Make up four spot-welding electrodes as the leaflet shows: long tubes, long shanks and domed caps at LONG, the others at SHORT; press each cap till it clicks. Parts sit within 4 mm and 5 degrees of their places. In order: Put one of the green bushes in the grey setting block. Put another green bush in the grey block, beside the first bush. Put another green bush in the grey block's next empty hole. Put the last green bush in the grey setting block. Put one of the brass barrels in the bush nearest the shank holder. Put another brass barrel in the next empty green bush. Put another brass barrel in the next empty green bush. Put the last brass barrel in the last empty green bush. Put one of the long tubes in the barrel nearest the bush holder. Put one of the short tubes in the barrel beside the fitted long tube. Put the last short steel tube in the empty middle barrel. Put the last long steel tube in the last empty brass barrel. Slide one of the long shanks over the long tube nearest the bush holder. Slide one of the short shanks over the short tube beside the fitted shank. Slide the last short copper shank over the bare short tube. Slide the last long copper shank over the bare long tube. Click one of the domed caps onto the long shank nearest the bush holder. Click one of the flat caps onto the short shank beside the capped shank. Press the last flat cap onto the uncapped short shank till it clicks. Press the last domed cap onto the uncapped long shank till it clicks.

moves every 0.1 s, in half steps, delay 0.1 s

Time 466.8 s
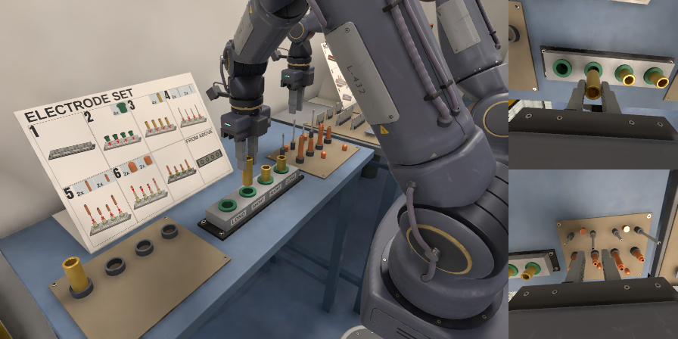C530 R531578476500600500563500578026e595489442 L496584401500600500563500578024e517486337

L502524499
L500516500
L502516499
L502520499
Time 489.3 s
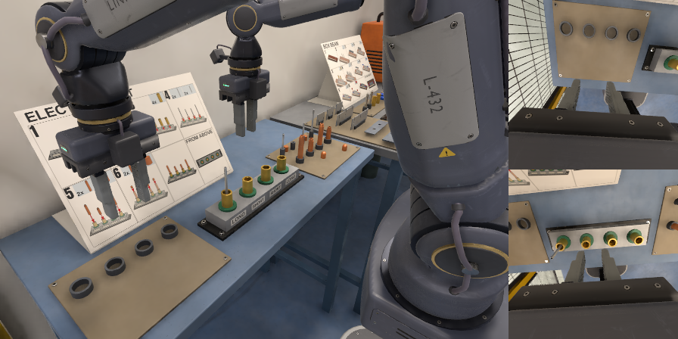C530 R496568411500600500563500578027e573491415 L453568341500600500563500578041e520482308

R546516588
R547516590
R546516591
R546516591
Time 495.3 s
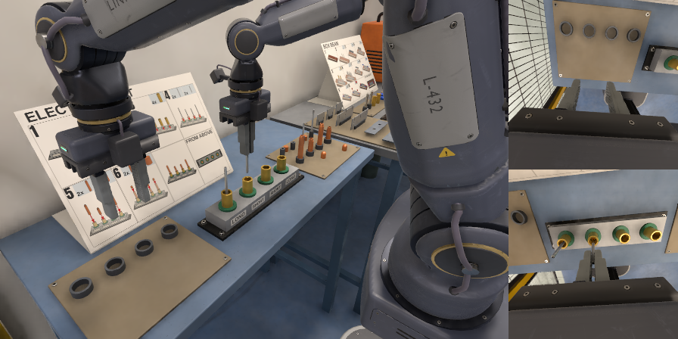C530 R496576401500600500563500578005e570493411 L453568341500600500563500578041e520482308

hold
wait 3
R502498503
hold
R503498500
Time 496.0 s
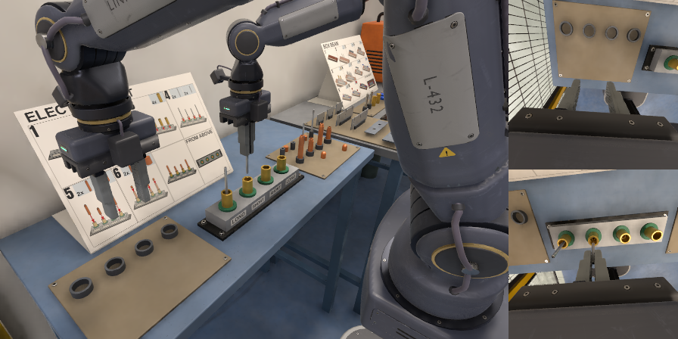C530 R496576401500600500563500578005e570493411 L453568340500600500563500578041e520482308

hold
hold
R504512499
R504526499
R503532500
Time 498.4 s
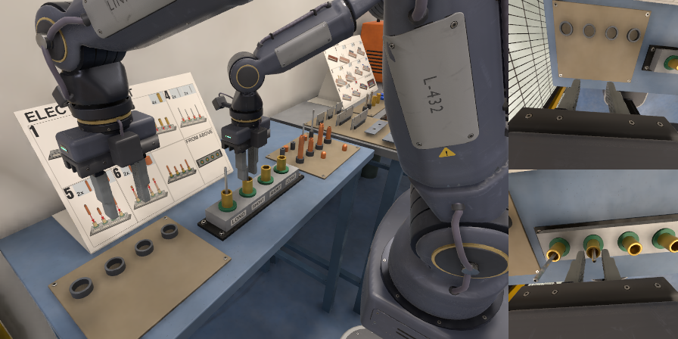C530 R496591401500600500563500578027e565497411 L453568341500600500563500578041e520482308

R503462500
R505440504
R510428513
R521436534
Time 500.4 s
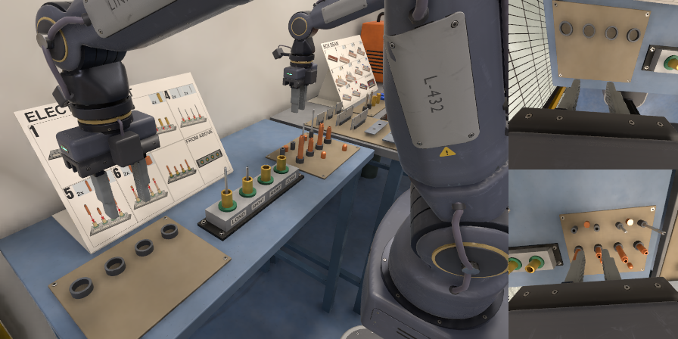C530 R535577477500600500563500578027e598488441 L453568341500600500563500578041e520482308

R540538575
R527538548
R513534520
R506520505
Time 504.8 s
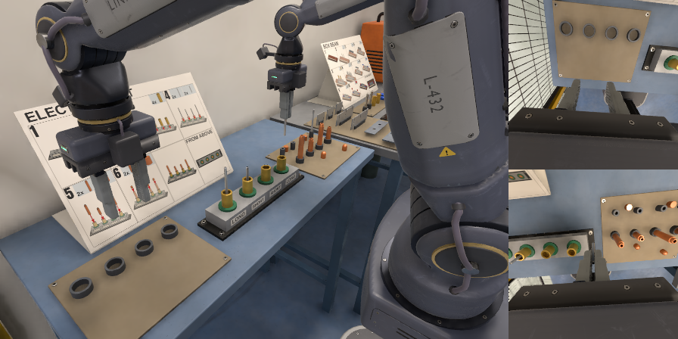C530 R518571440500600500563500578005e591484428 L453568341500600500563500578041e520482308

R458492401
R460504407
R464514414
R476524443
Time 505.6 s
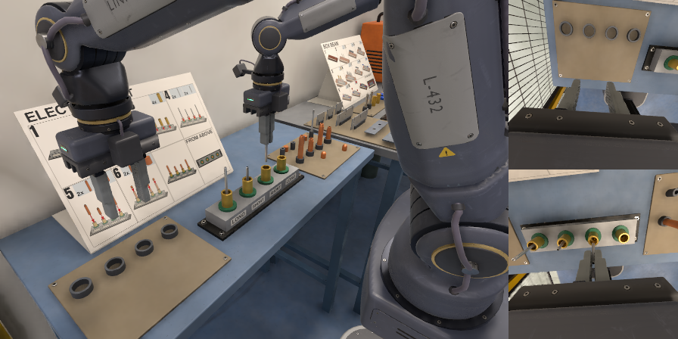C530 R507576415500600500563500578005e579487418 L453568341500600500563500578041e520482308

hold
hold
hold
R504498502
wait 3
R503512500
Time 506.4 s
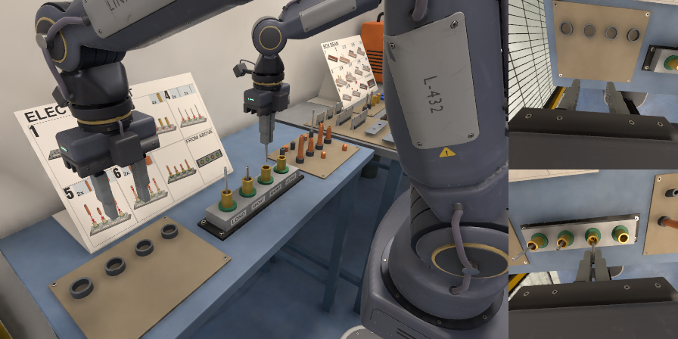C530 R507576415500600500563500578005e579487418 L453568341500600500563500578041e520482308

R503526500
R503534500
R501534502
R503530500
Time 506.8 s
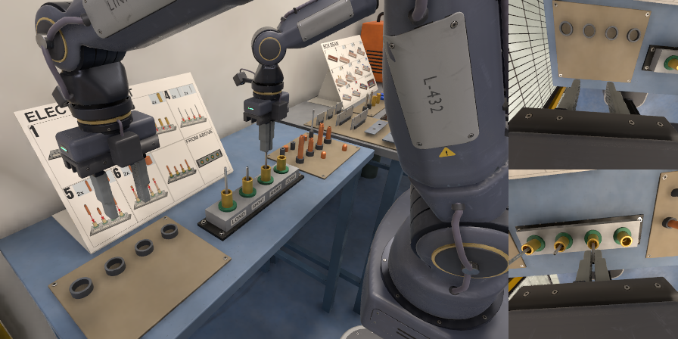C530 R507582415500600500563500578005e578488418 L453568341500600500563500578041e520482308

R503522500
R503518500
R503520500
R503522500
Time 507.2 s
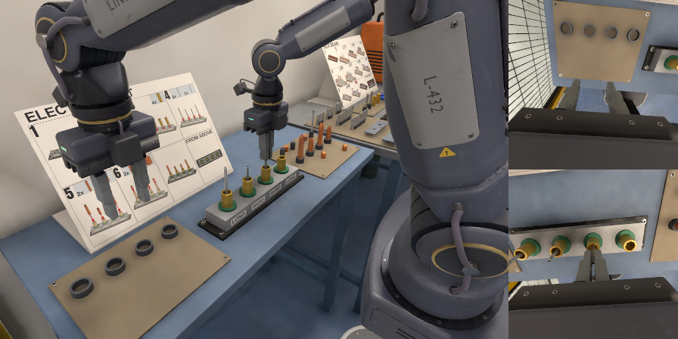C530 R507588415500600500563500578005e575490418 L453568341500600500563500578041e520482308

R503520500
hold
R503502500
hold
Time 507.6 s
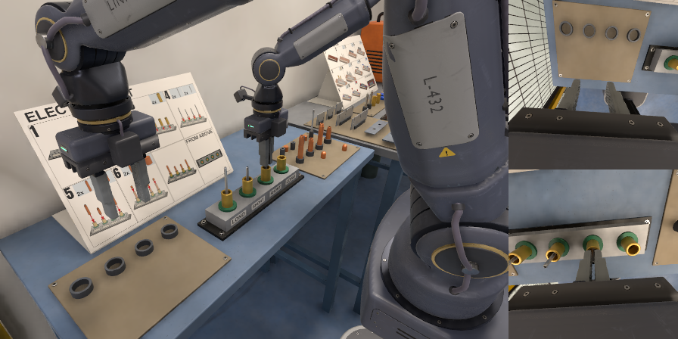C530 R507591415500600500563500578005e574491418 L453568341500600500563500578041e520482308

hold
R503500500500500500522
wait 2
R503498500
hold
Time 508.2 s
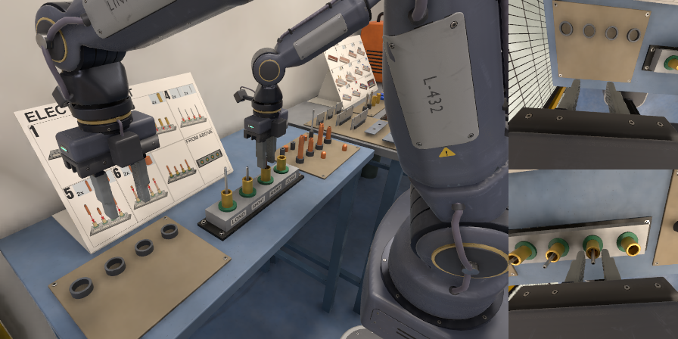C530 R507591415500600500563500578027e574491419 L453568341500600500563500578041e520483308

hold
R503488500
R503470500
R505446504
R509428511
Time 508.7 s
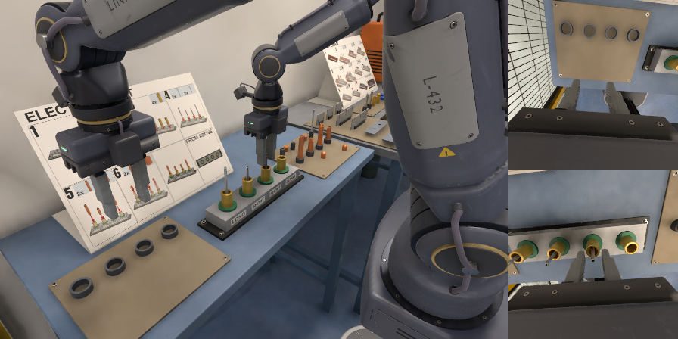C530 R507588415500600500563500578027e575490418 L453568341500600500563500578041e520482308

R516426528
R528444552
R539462573 L503498500
R545478584
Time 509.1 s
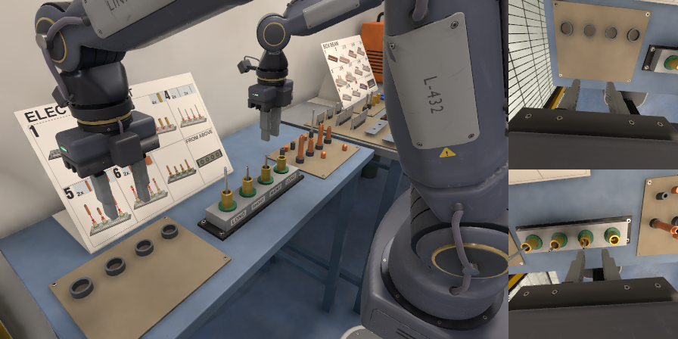C530 R511573424500600500563500578027e586484422 L453568340500600500563500578041e520482308

R550486590
R550492593
R553496598
R551498595
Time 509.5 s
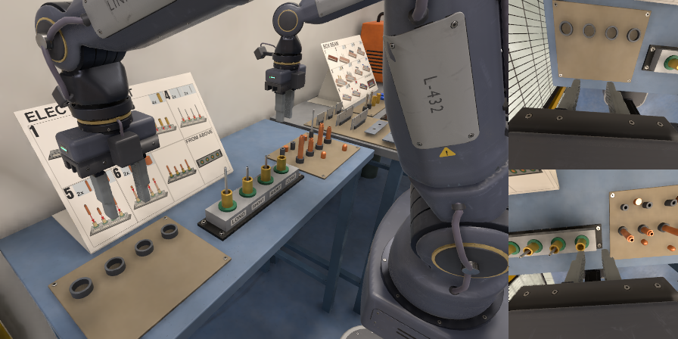C530 R520570441500600500563500578027e592483428 L453568340500600500563500578041e520482308

R552498596
R552498599
R552498596
R552498596
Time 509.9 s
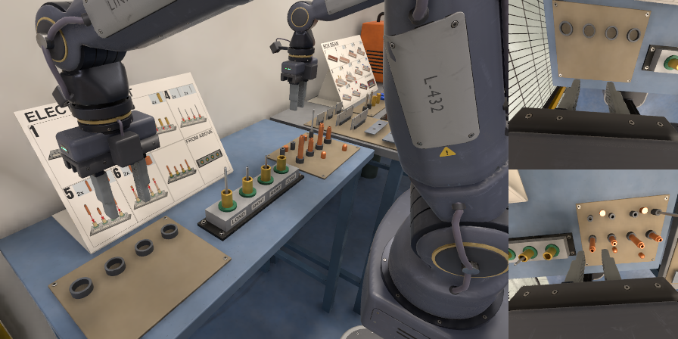C530 R532570465500600500563500578027e600484437 L453568341500600500563500578041e520482308

R553500598
R551504595
R550512593
R546524588
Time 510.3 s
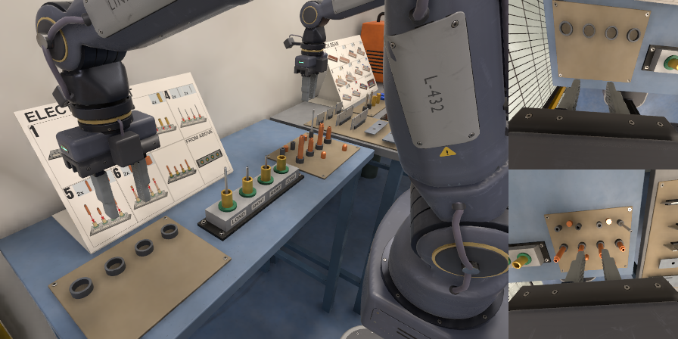C530 R544571487500600500563500578027e603487444 L453568341500600500563500578041e520482308

R538532569
R525538542
R511528517
R505512504
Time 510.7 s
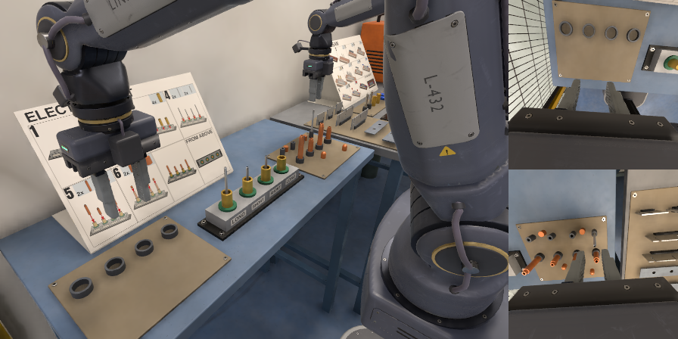C530 R550578500500600500563500578027e603491449 L454568341500600500563500578041e520482308

hold
hold
hold
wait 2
R500498497
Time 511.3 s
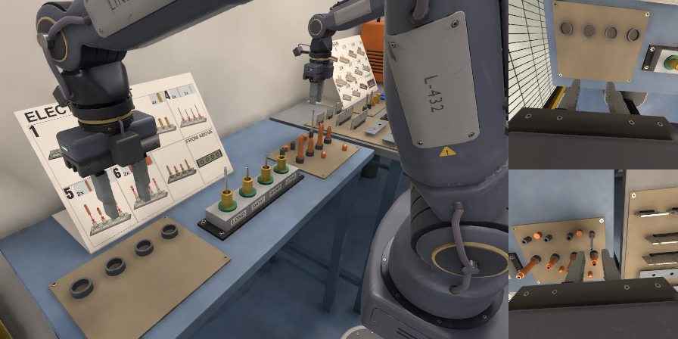C530 R550579500500600500563500578027e603491449 L453568341500600500563500578041e520482308

R499498496
hold
hold
hold
R500512500
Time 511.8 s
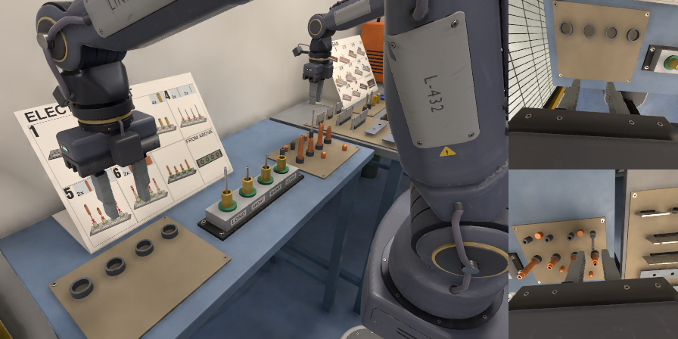C530 R550579500500600500563500578027e603491449 L453568341500600500563500578041e520482308

R500528500
R502538499
R502542499
R502538499
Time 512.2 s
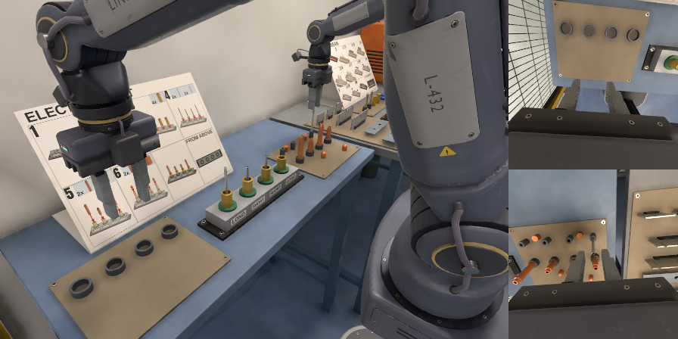C530 R550585500500600500563500578027e601494451 L453568341500600500563500578041e520482308

R502528499
R502516499
hold
hold
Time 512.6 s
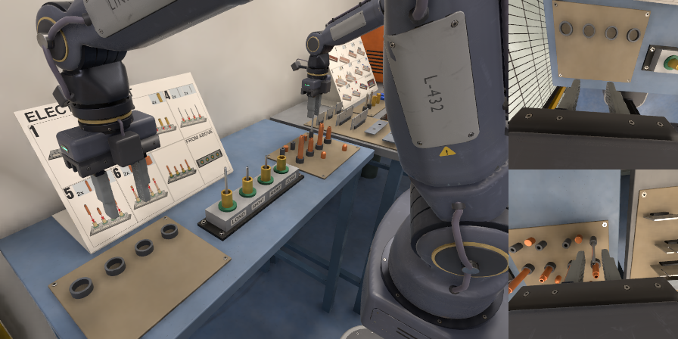C530 R550591500500600500563500578027e600495452 L453568341500600500563500578041e520482308

R502498499500500500474
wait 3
R502498499
hold
hold
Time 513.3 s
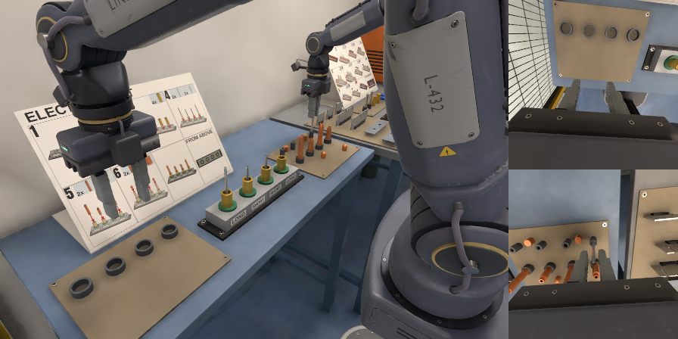C530 R550591500500600500563500578009e600495452 L453568341500600500563500578041e520482308

hold
R502496499
R502480499
R502460499
R501438494
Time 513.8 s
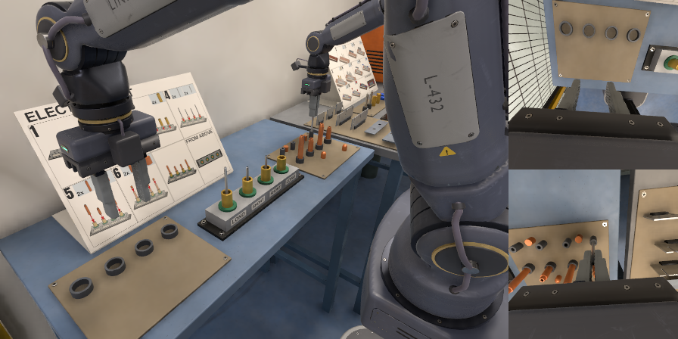C530 R550588500500600500563500578005e601493451 L453568341500600500563500578041e520482308

R497426487
R487428467
R477442444
R469458428
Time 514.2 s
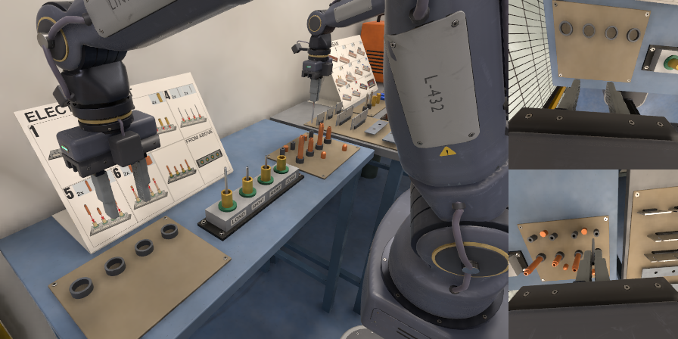C530 R548575496500600500563500578005e603489447 L454568341500600500563500578041e520482308

R465468416
R463474410
R459480405
R459484405
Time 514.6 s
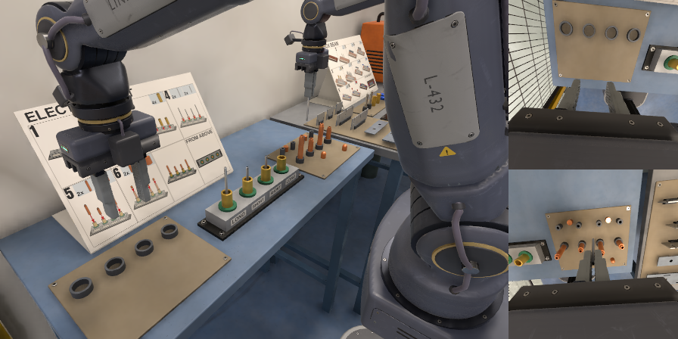C530 R540567478500600500563500578005e604484439 L453568341500600500563500578041e520482308

R459484405
R460484402
R459486405
R459488405
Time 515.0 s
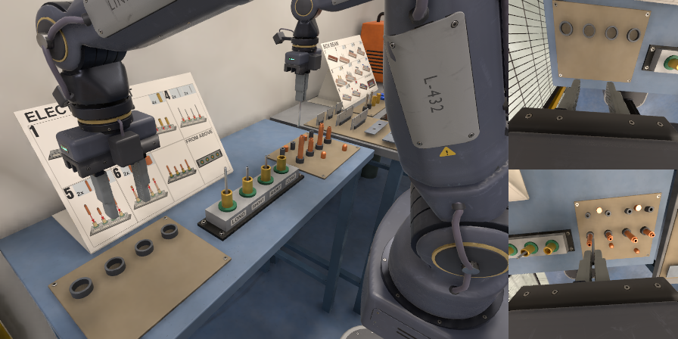C530 R531564457500600500563499578005e601481432 L453568341500600500563500578041e520482308

R461494404
R460506407
R464518414
R476528440
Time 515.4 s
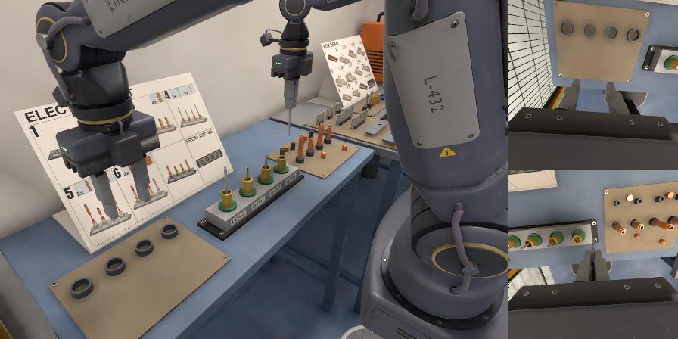C530 R521563437501600500563499578005e595481426 L453568340500600500563500578041e520482308

R489532470
R499520493
hold
R503498500
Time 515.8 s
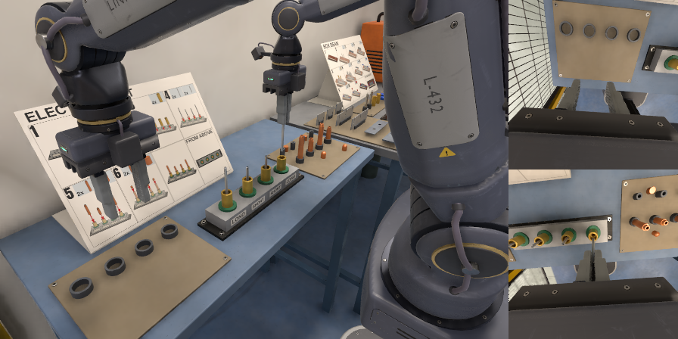C530 R518569428501600500563500578005e591482424 L453568341500600500563500578041e520482308

hold
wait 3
R504500502
hold
hold
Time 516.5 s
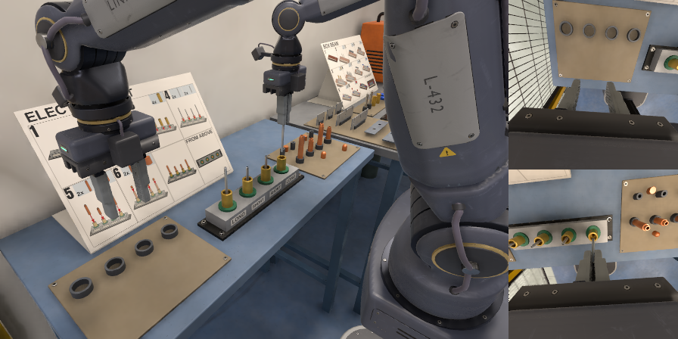C530 R518569428500600500563500578005e591482424 L453568340500600500563500578041e520482308

hold
R503512500
R503526500
R503532500
R503534500
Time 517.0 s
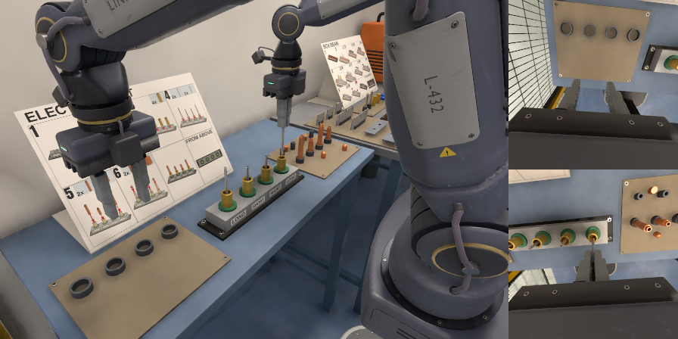C530 R518573428501600500563500578005e589483424 L453568340500600500563500578041e520482308

R503528500
R503520500
R503518500
R503520500
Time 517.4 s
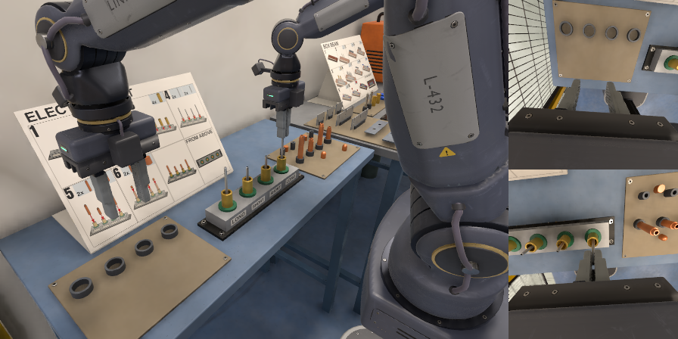C530 R518579428500600500563500578005e587484425 L453568340500600500563500578041e520482308

R503522500
R503520500
R503512500
R503502500501500502500
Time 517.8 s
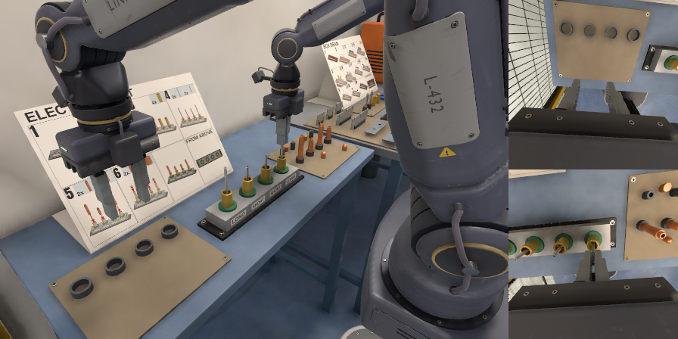C530 R518584428501600500563500578005e585485425 L453568340500600500563500578041e520482308

hold
hold
R503498500500500500522
hold
hold
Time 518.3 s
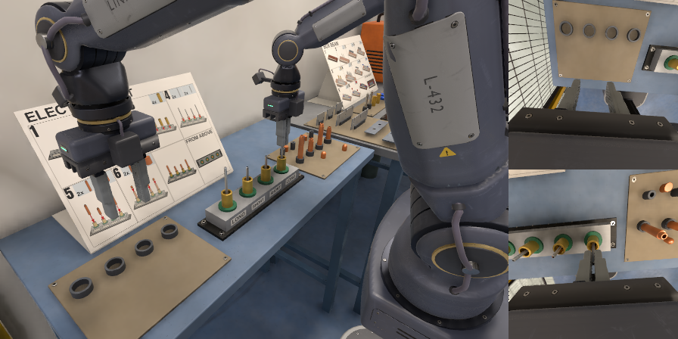C530 R518584428500600500563500578005e586485425 L453568340500600500563500578041e520482308

hold
hold
hold
R503496500
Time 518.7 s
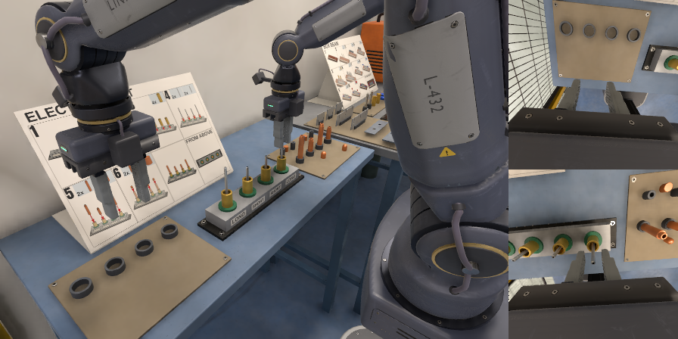C530 R518584428500600500563500578027e586485425 L453568340500600500563500578041e520482308

R503482500
R503466500
R504446502
R509434511500500500508
